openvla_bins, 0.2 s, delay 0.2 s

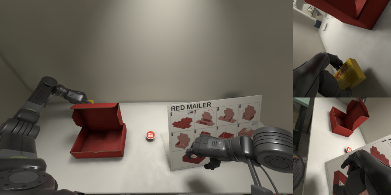R 186 232 401, 1 76 65, -85 -34 41, 29, tips 15 16 124, 15 77 125, 6 43 74, -9 40 66, -21 39 60. L -410 56 729, 8 50 86, -98 -11 16, 53, tips 15 -12 124, 24 -80 125, 6 -80 125, -10 -42 56, -22 -42 51. Base. Head 22 38. Camera 1391, -1 -76 -65

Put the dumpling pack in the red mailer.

128 128 128 128 128 128 76 128 128 128 128 128 128 128 128 128 128 128 128 128 128 128 127 138 110 128 127 127 102 128 128 128 128 128 128 128 128 128 128 128 128 128 128 128 128 128 128 128 128
